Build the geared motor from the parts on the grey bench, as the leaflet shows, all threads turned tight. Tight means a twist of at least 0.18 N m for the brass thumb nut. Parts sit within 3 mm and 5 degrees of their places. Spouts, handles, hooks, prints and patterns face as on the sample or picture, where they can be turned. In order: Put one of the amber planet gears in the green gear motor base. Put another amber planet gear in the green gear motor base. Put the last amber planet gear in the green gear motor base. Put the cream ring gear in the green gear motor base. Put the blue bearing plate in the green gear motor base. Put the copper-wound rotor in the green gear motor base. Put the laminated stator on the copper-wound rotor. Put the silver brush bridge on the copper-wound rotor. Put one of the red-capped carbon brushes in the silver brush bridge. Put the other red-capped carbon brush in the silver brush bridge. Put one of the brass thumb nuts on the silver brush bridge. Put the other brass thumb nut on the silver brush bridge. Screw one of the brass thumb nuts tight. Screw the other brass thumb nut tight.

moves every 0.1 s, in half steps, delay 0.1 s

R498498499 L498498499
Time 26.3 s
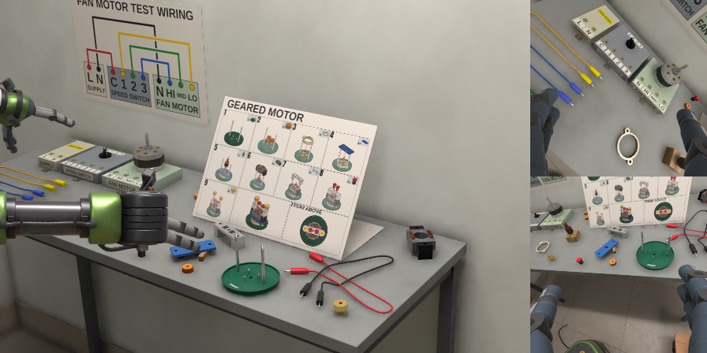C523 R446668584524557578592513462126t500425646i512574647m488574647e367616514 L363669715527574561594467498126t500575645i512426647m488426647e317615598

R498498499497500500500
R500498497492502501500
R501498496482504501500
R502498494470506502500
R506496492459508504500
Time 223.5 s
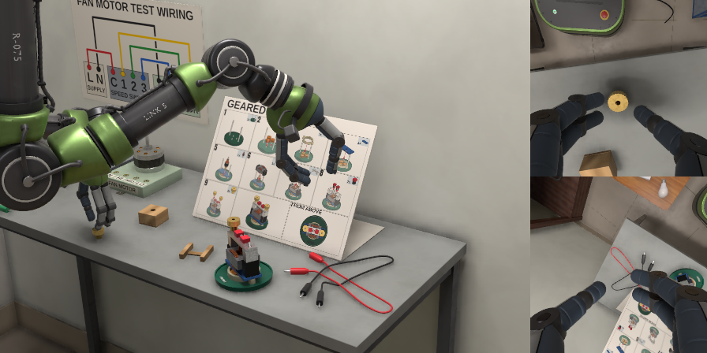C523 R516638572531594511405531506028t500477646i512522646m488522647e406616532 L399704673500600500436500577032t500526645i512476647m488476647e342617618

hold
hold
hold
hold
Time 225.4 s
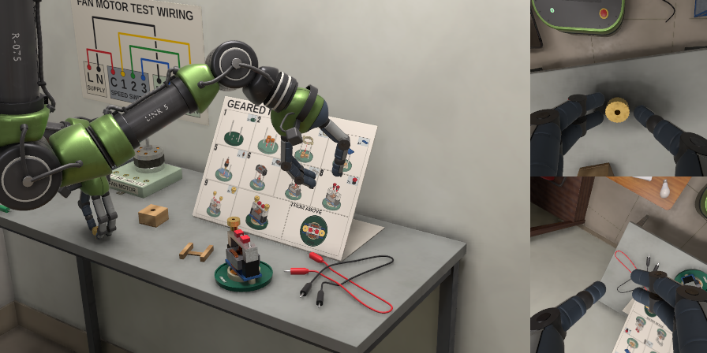C523 R517637569532594511406532510028t500477646i512522646m488522647e406616532 L399710673500600500436500577031t500525645i512477647m488477647e344617619

Lt500496500i500505500m500505500
Lt500496500i500505500m500505500
Lt500496500i500505500m500505500
Lt500501500i500501500m500505500
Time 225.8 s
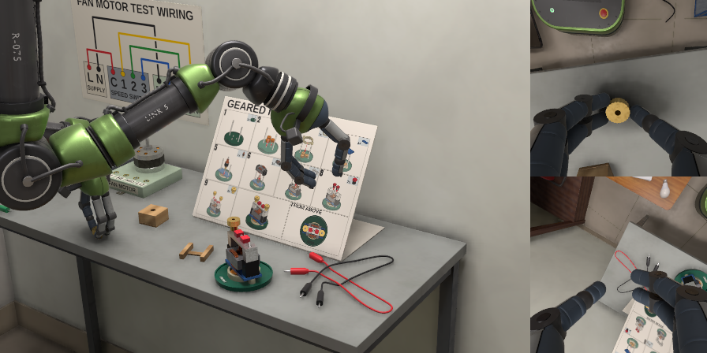C523 R517637570532594511406532510028t500477646i512522646m488522647e406616532 L399710673500600500436500577021t500520645i512482647m488482647e344617619

Lt500499499i500502499m500501499
Lt500495498i500504498m500503498
Lt500492498i500505498
Lt500494499i500503499
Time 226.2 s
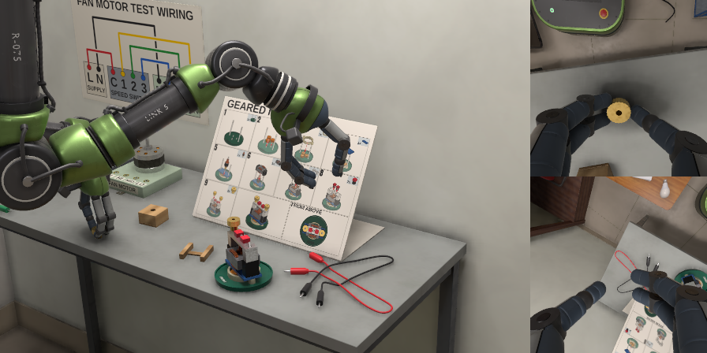C523 R517637569532594511406532510028t500477646i512522646m488522647e406616532 L399710673500600500436500577018t500520645i512484647m488485646e344617619

L499498499i500504499m500503499
Lm500504499
Lt500495498i500505498
hold
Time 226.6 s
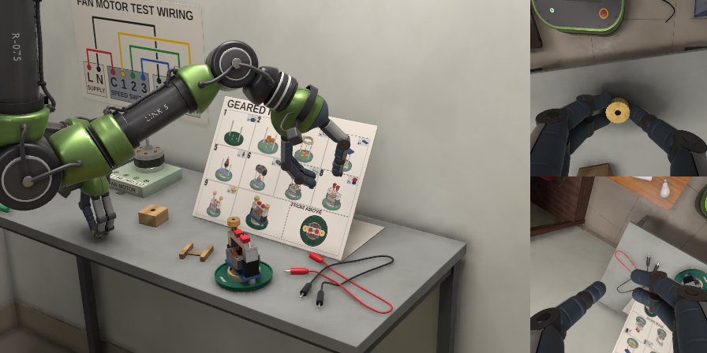C523 R517637570532594511406532510028t500477646i512522646m488522647e406616532 L399710673500600500436500577017t500519645i512484647m488485646e344617619

hold
L499494499
L500486497
L505474494504504496500
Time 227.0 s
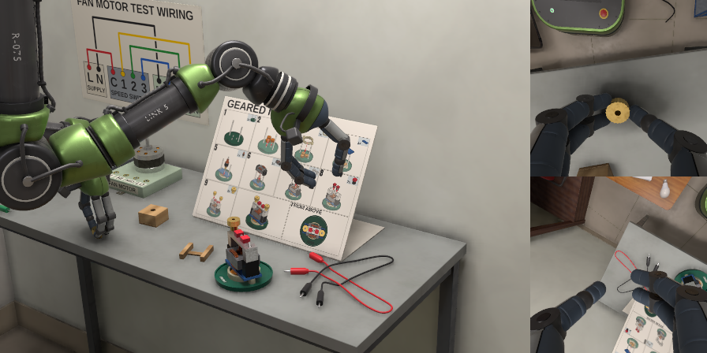C523 R517637570532594511406532510028t500477646i512522646m488522647e406616532 L399710673500600500436500577017t500519645i512484646m488485646e344617619

L515464487508510491500
L529452475515520484500
L546442461520528478500
L565434446521538474500
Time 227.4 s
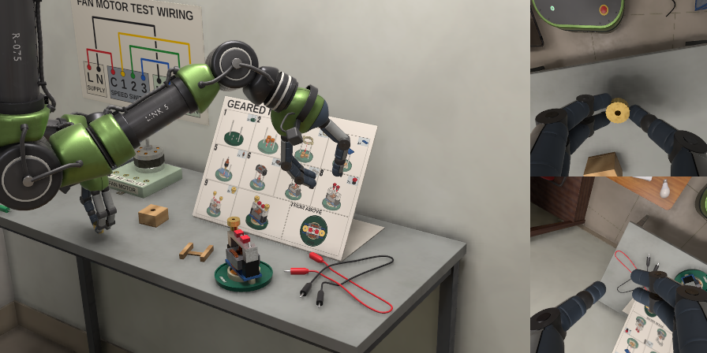C523 R517637570532594511406532510028t500477646i512522646m488522647e406616532 L401705672504600503439500579017t500519645i512484646m488485646e340617617

L585428434523544472500
L603426423519548474500t500494498i500506498m500505498
L615426415516550477500t500493498
L622430411510552480500i500507498m500506498
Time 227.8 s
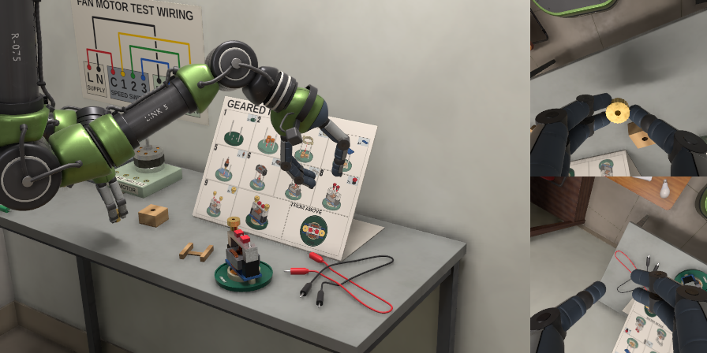C523 R517637569533594511406532510028t500477646i512522646m488522647e407616532 L413695663519597513457497590017t500519645i512484646m488485646e332616615

L627436408509552484500
L630442408507552490500
L632448406507552493500
L636454405504552496500
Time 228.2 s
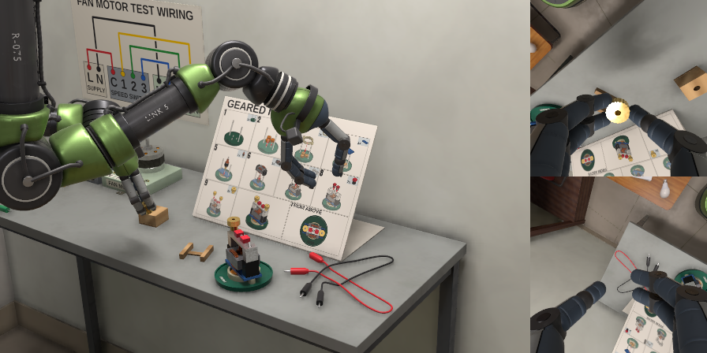C523 R517637570532594511406532510028t500477646i512522646m488522647e407616532 L433685650531595511483494598016t500518645i512484646m488485646e335616618

L637462403504552498500
L637468403506554503500
L636474405506554508500
L630482408506554517500
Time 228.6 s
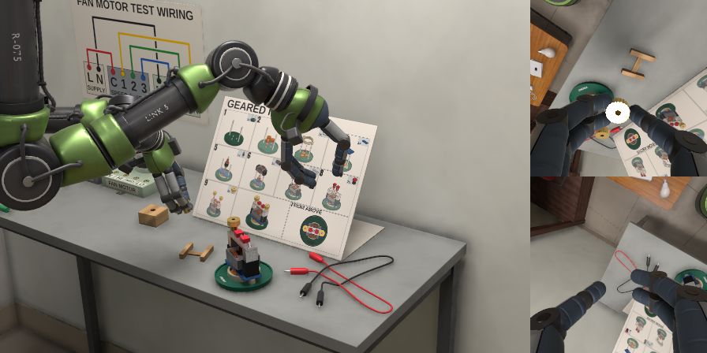C523 R517637570532594511406532510028t500477646i512522646m488522647e407616532 L454679635534594505510491599016t500518645i512484646m488485646e348616618

L622490414507552525500
L610498424507548534500
L595504435505544539500
L574508448503538541500
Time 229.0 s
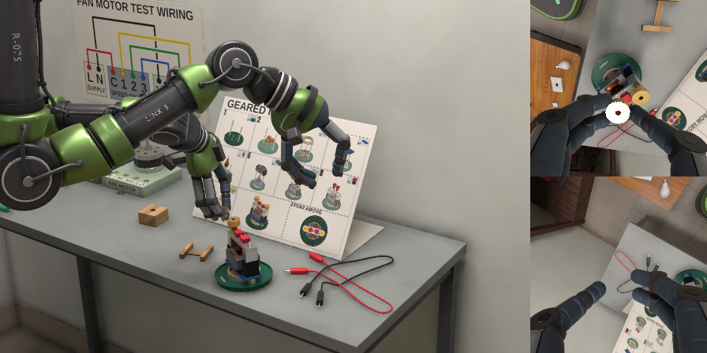C523 R517637569532594511406532510028t500477646i512522646m488522647e406616532 L472677623525597501535490593016t500518645i512484646m488485646e369613615

L556508462502530537500
L533508476500522527500
L518508486
L505506494500506508500
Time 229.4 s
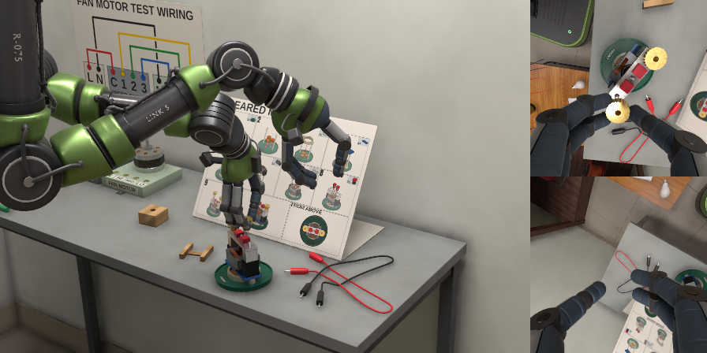C523 R517638569532594511406531510028t500477646i512522646m488522647e406616532 L484679614503600500555498583016t500518645i512484646m488485646e389604612

L501502499500502503500
L497500500
hold
hold
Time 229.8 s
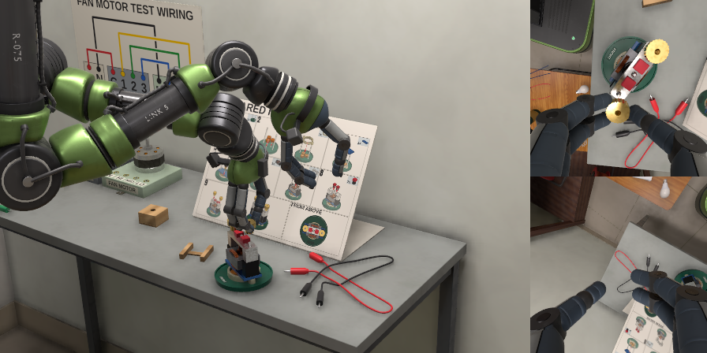C523 R517638569532594511406531510028t500477646i512522646m488522647e406616532 L485680613499600500557500582016t500518645i512484646m488485646e393602611

hold
hold
L497498503
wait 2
L496500502
L496502502
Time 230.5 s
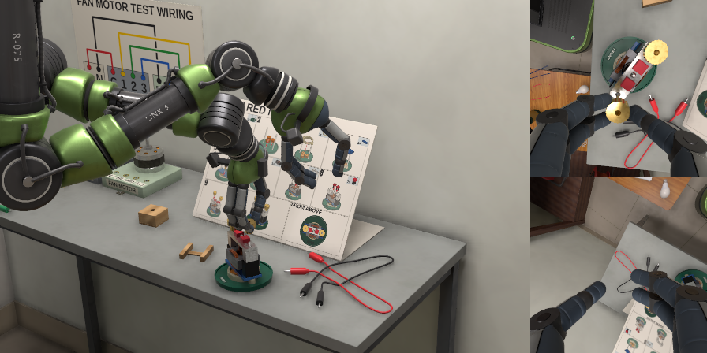C523 R517638569532594511406531510028t500477646i512522646m488522647e406616532 L485680614499600500557500582016t500518645i512484646m488485646e392602611

L496506502501500501500
L497510500
L497510500
L497512500
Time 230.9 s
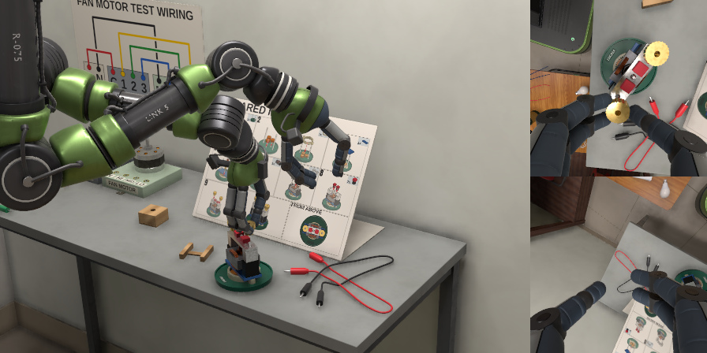C523 R517638569532594511406531510028t500477646i512522646m488522647e406616532 L485681614499600501557500582016t500518645i512484646m488485646e393602611

L497514500
L497514500
L497514500
L497514500
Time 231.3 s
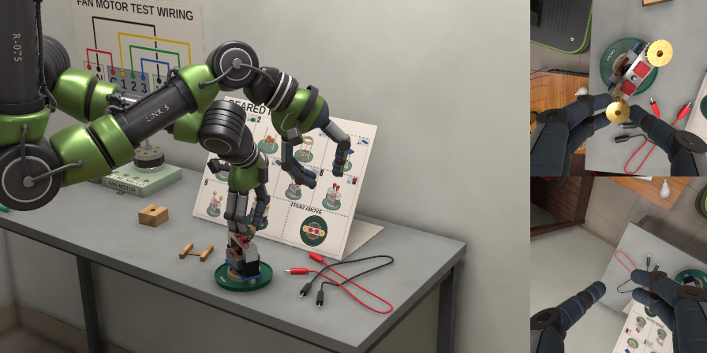C523 R517638569532594511406531510028t500477646i512522646m488522647e406616532 L485684614498600501557500582016t500518645i512484646m488485646e394601611

L497512500
L497512500
L497510500
hold
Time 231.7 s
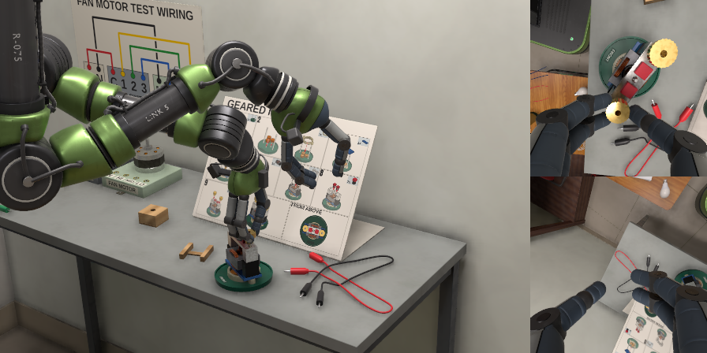C523 R517638569532594511406531510028t500477646i512522646m488522647e406616532 L485686614499600501557500582016t500518645i512484646m488485646e395601611

hold
Li500506498m500504499
Lt500494498
Lt500495498i500505498m500503499
hold
Lt500497499i500503499m500502499
Lt500500501i500501500m500501500
Lt500502500i500499500m500499500
Lt500503500i500498500m500497500
Lt500504500i500496500m500496500
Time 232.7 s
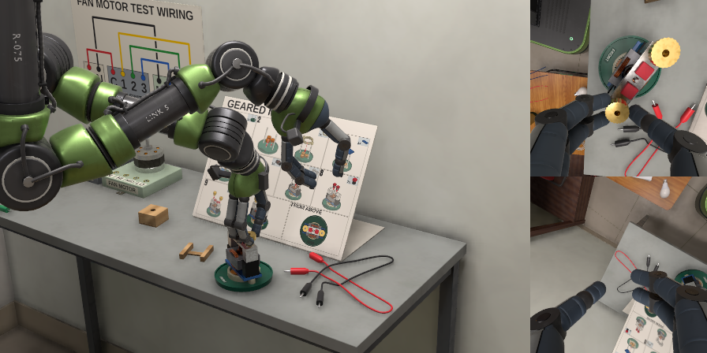C523 R517638569532594511406531510028t500477646i512522646m488522647e406616532 L485687614499600501557500582019t500519645i512483647m488484647e395600611

Lt500503500
Lt500501500m500498500
Li500498500m500497500
hold
